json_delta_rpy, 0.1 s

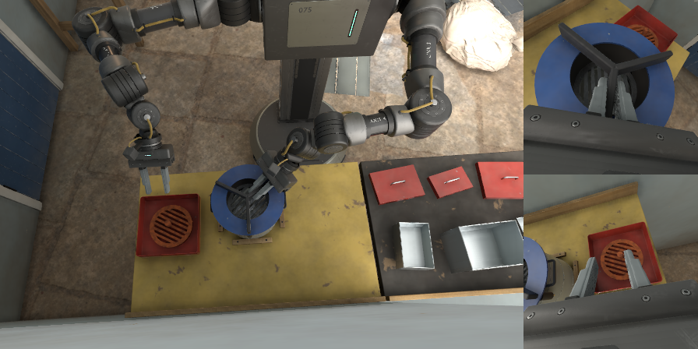R 566 -486 198, 73 1 -68, 2 -100 0, 40. L 574 -218 156, 41 -65 -64, -85 -53 0, 13. Base. Camera 860 -179 1065, -35 -2 -94, 3 100 -3

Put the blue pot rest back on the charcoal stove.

{"left": {"grip": 0.34}}
